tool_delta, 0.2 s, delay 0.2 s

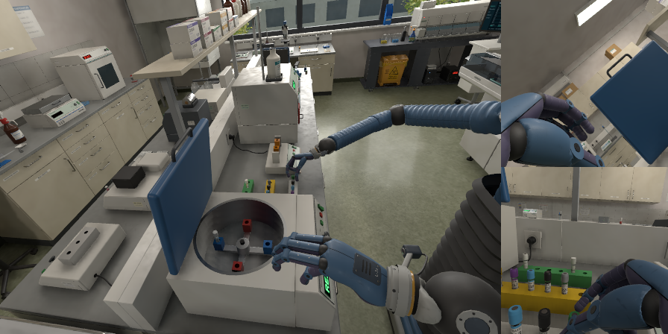R 126 807 974, -47 69 -55, -87 -28 40, 18, tips 16 17 145, 15 63 142, 6 36 80, -9 31 70. L 33 421 246, -70 64 31, 59 77 -26, 57, tips 15 -6 144, 23 -77 142, 6 -77 142, -10 -78 138. Camera 1769, -7 59 80, 99 12 0

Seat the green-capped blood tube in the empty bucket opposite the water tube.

R500500500500500500490t499505500i500492500m500500500r500500501 L500500500500500500499t500500500m500500500
